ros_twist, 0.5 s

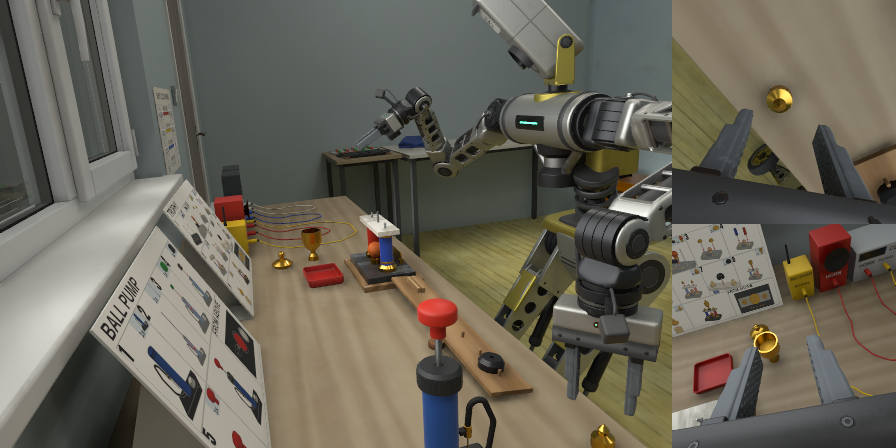R 436 -352 315, 84 -8 -53, -9 -100 0, 40. L 367 596 70, 0 0 -100, 68 -73 0, 53. Base. Camera 767 1084 463, -16 -95 -25, -98 18 -8

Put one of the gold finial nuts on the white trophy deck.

right_twist: {linear: {x: 0.000, y: 0.000, z: 0.000}, angular: {x: 0.00, y: 0.00, z: 0.00}}
right_gripper: {position: 0.040}
left_twist: {linear: {x: -0.002, y: 0.016, z: -0.006}, angular: {x: 0.00, y: 0.02, z: 0.10}}
left_gripper: {position: 0.053}
cmd_vel: {linear: {x: 0.000, y: 0.000}, angular: {z: 0.000}}
